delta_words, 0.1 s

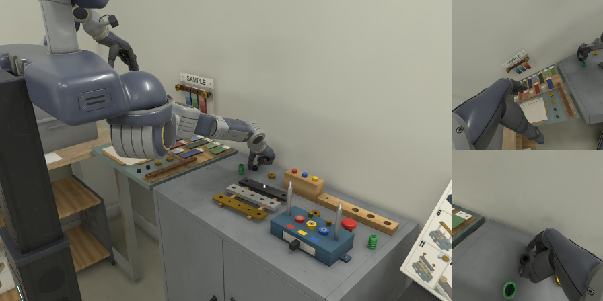R 100 634 1309, -25 93 27, 73 1 68, 21, tips 15 21 125, 15 72 125, 6 44 74, -10 41 66, -22 39 59. L -351 252 1257, 0 100 -1, -54 0 -84, 96, tips 15 12 123, 21 -106 124, 4 -106 125, -13 -107 122, -28 -104 102. Base. Camera 1555, -1 40 92, 100 2 0

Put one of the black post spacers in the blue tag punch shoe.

R right 1 down 4 away 1 tipaway 0 open 1t500500500i500500500m500500500r500500500l500500500 L right 0 B500500500
